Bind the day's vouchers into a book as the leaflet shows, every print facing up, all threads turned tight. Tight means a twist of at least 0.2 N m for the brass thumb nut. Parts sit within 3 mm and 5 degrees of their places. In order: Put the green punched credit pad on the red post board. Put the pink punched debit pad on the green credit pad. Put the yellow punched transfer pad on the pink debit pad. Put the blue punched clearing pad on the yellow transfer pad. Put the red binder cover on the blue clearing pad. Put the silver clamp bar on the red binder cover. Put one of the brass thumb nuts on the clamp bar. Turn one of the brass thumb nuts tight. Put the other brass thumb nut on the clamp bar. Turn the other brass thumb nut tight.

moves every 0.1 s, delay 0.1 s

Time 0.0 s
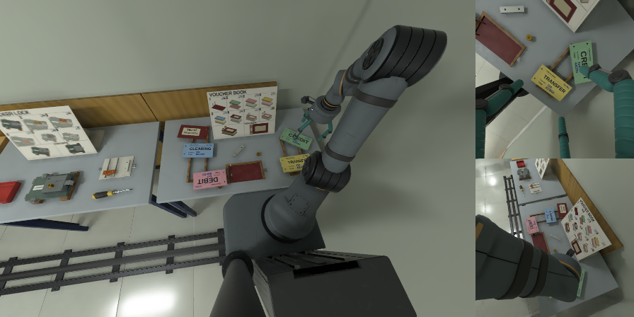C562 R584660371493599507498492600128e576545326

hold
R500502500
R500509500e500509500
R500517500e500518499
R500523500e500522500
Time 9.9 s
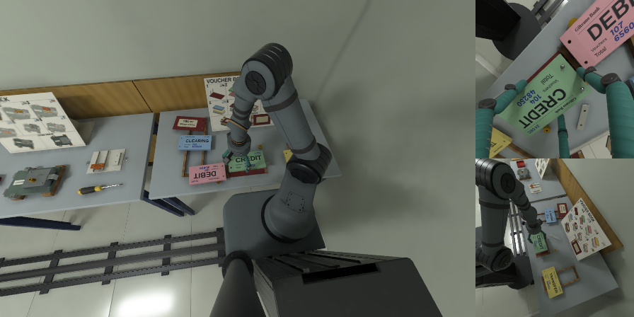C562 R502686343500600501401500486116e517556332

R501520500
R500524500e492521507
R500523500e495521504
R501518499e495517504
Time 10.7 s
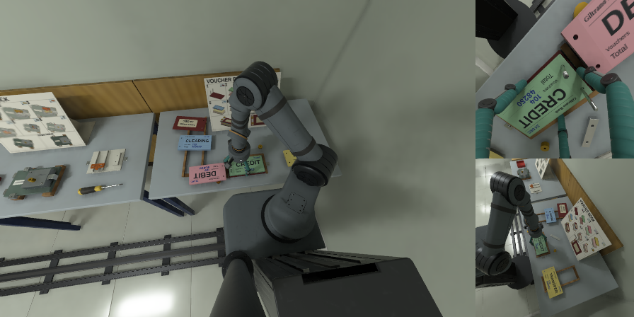C562 R502699343500600501401500486116e512568336

hold
R500500500500500500511
hold
R501500500
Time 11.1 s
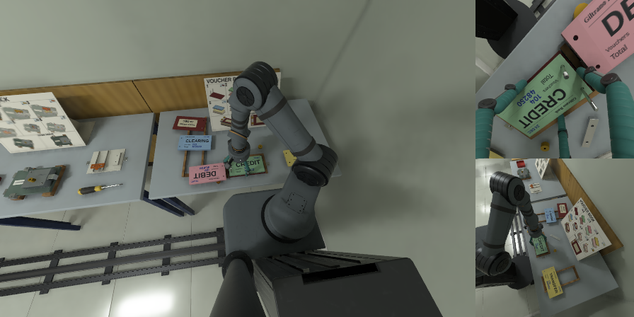C562 R502699343500600501401500486118e512568336

hold
hold
hold
R500486500
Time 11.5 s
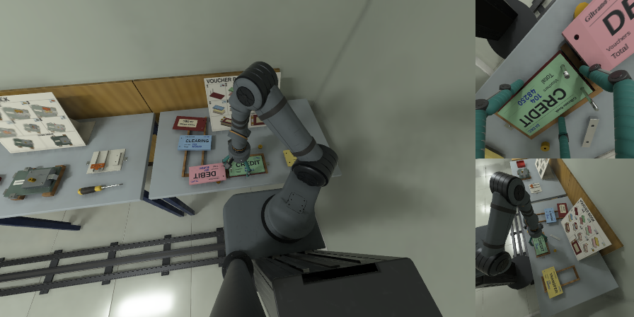C562 R502699343500600501401500486128e512568336

R500471500
R500460500
R498456500500501501500
R487463497499500505500
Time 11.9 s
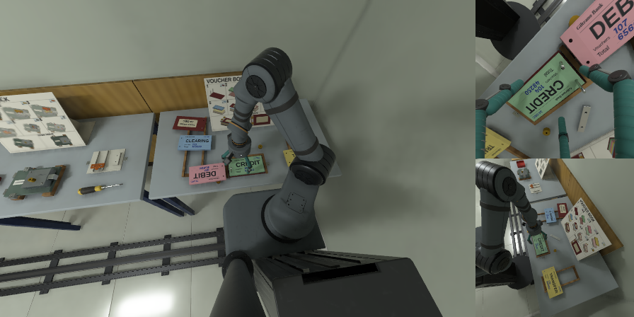C562 R502686343500600501401500486128e517558332

R475474494498500510500
R466487492497500514500
R462496492496499516500
R461499491497499517500
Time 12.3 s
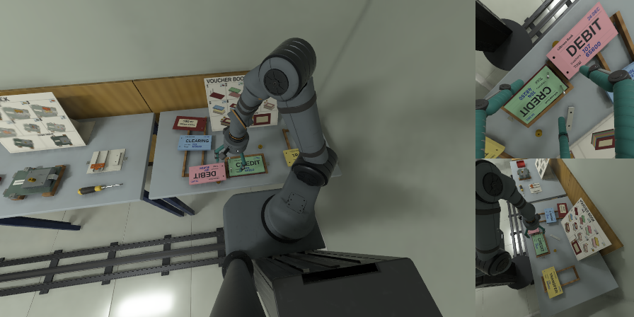C562 R491676340484599498402484486128e526551326

R460499491497500518500
R460499490497500518500
R459499491497499518500
R458501492497499518500
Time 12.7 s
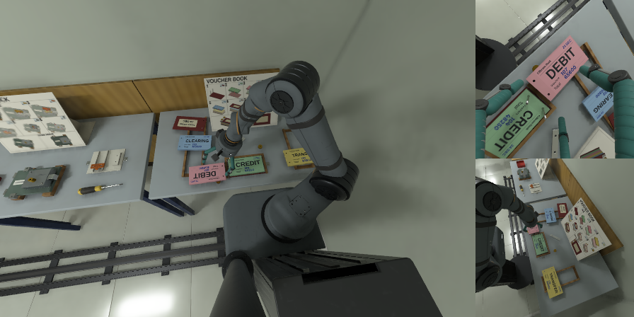C562 R473676335461592494409460487128e530559321

R460503492498500517500
R468505493498500514500
R477506495499500510500
R487505498
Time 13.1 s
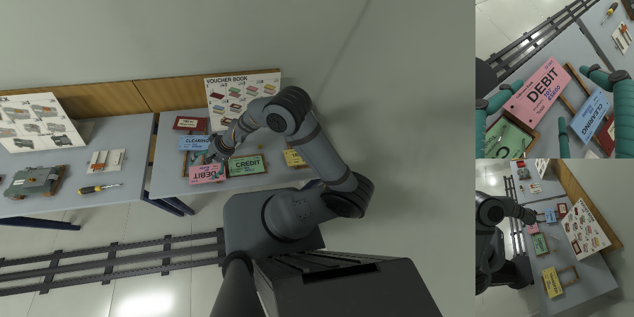C562 R458678332443581490419442488128e530570318

Re497502502
hold
R500500501
hold
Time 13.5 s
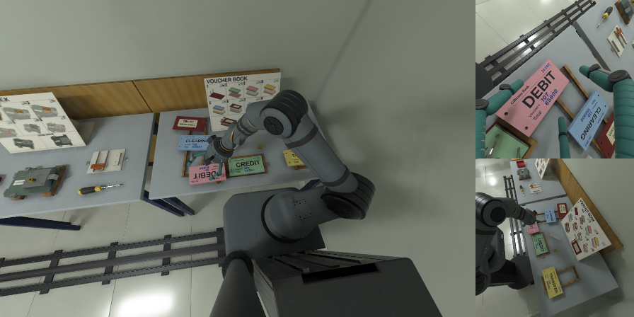C562 R456679331441580490421440488128e529573317

R499501499
R498510497500500501500
R497519495
R497521495e491515503
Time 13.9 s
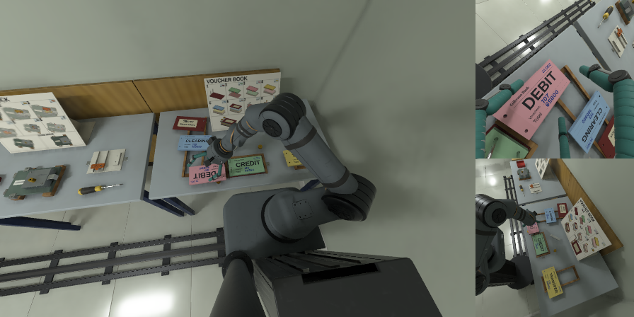C562 R456682330440579490421439488128e528575317

R498519498e492512505
R500518500501500500500e492512506
R500515500
R500509500
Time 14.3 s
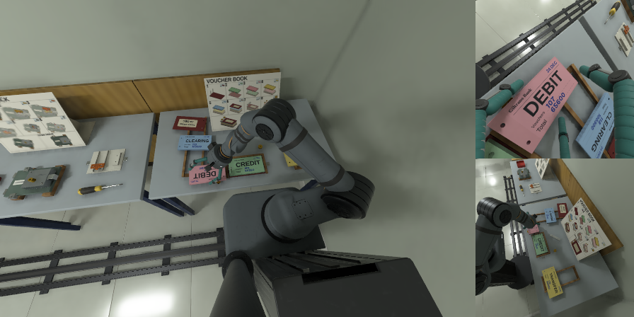C562 R455690329440579491422439487128e525580319

hold
hold
R501500500500500500478
R502500500
R502500500
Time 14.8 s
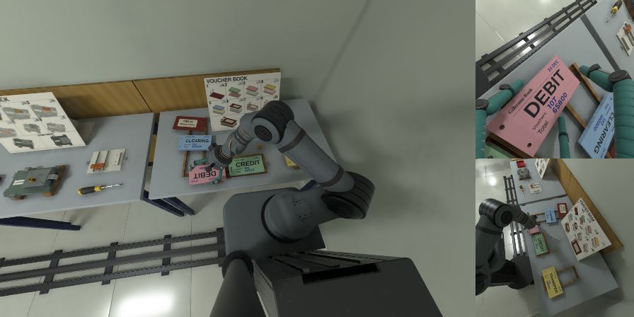C562 R455692330440579491422439487127e524582319

R502500500
R502500500
R502500500
R502499501
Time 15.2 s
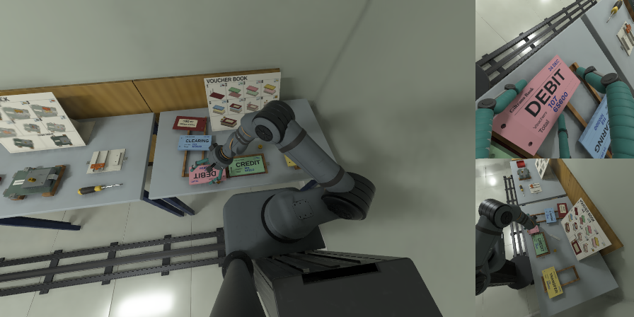C562 R456692330440579491422439487117e525582319

R502495501
R500482500
R500467500
R501455500500498500500
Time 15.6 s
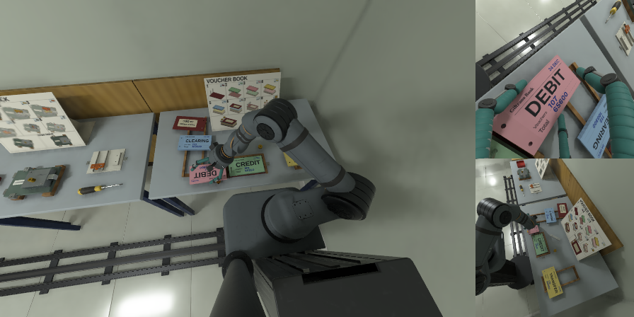C562 R456688330440579491422439487116e526579319

R502452500499495500500
R508462502499487500500
R514475503500477500500
R518486504499472500500
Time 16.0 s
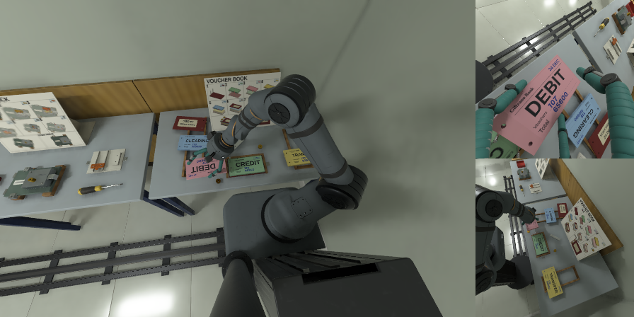C562 R458669330441579486423439480116e530564321

R520494504499472499500
R521498504500472499500
R521499504500472499500
R521499504499472499500
